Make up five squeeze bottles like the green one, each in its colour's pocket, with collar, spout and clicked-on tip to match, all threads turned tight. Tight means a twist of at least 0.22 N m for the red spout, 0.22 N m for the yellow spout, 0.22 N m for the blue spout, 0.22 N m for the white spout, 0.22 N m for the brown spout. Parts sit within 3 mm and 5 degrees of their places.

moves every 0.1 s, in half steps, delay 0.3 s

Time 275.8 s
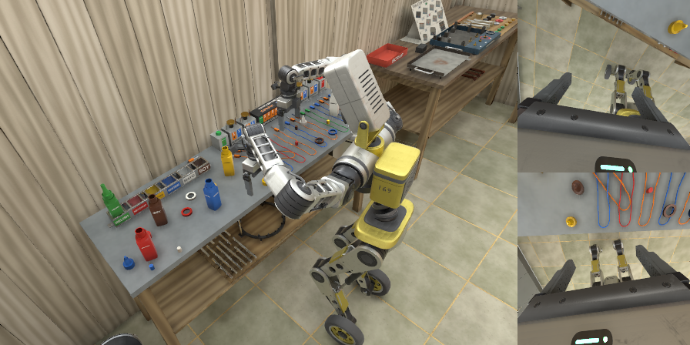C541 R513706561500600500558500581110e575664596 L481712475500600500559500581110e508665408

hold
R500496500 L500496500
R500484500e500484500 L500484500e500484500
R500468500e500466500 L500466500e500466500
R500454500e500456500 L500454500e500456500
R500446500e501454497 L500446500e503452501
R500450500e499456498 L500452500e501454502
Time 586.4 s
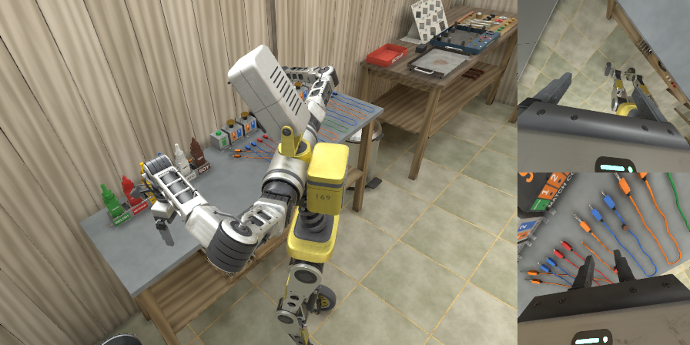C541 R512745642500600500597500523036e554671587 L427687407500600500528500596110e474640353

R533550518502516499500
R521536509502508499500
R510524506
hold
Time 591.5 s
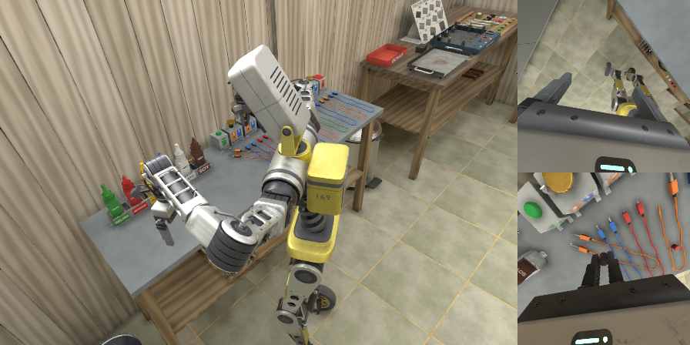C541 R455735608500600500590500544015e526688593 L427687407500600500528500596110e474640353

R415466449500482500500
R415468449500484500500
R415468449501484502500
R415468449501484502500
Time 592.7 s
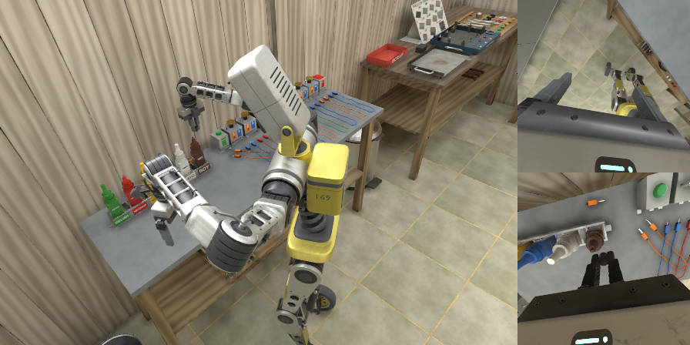C541 R405717577500600500571500571015e475684573 L427687407500600500528500596110e474640353

hold
R500502500
hold
hold
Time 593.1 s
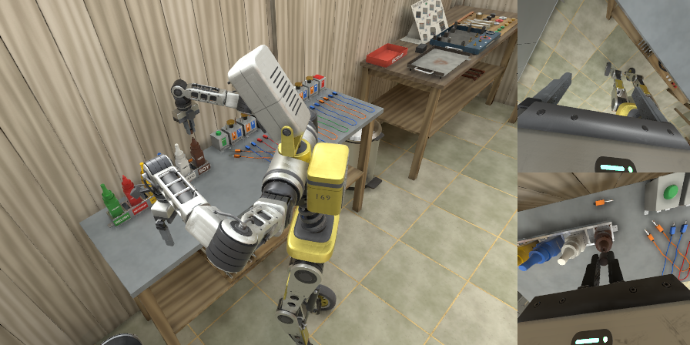C541 R401719575500600500570500571015e470683569 L427687407500600500528500596110e474640353

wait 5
R502508499
R503518496
R504520498501500502500
R502516499
hold
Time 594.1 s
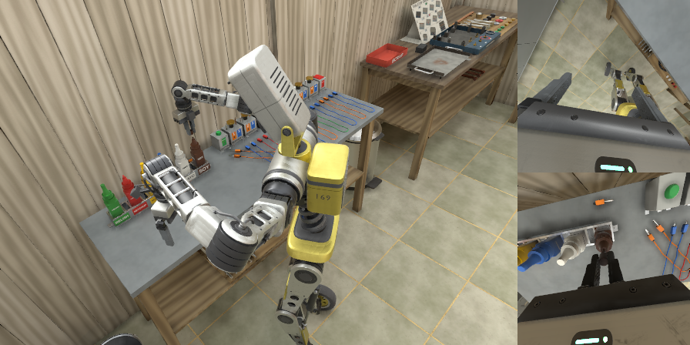C541 R401720575500600500570500571015e470683569 L427687407500600500528500596110e474640353

hold
hold
R498502501
R498504501
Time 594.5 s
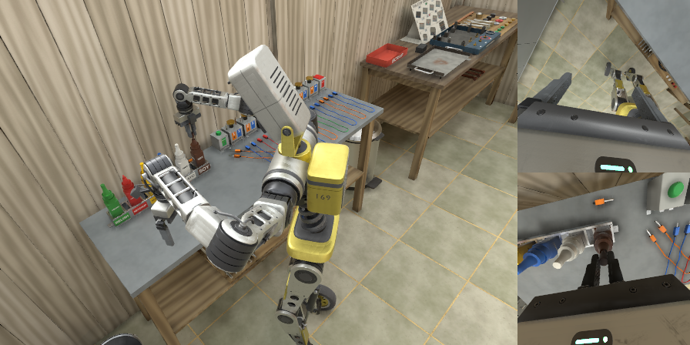C541 R401723574499600500570500571015e471686570 L427687407500600500528500596110e474640353

R500508500
R500512500
R500516500e505500504
R500522500
R500530500
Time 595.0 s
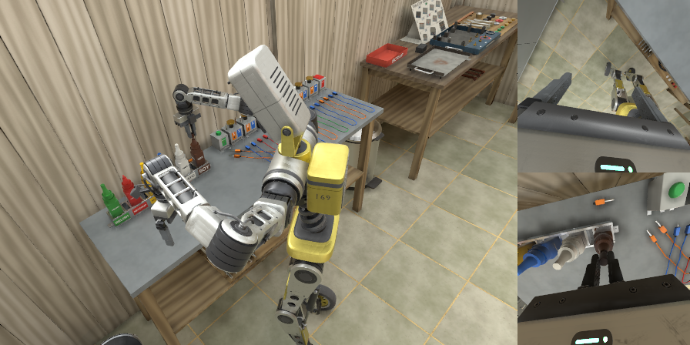C541 R401724574499600500570500571015e471687570 L427687407500600500528500596110e474640353

R500534500
R500532500
hold
hold
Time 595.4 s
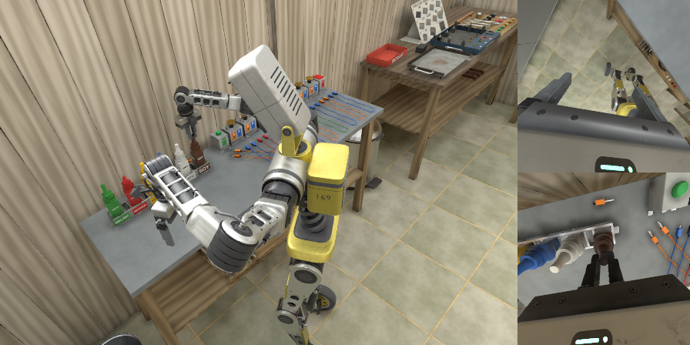C541 R401726574499600501570500571015e472687570 L427687407500600500528500596110e474640353

R500514500
R500502500498500496517
R500498500
hold
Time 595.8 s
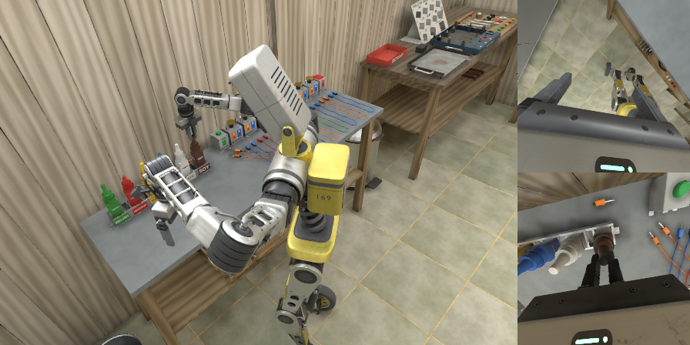C541 R401727574498600501570501571015e472687571 L427687407500600500528500596110e474640353

hold
hold
hold
R500484500500500500504
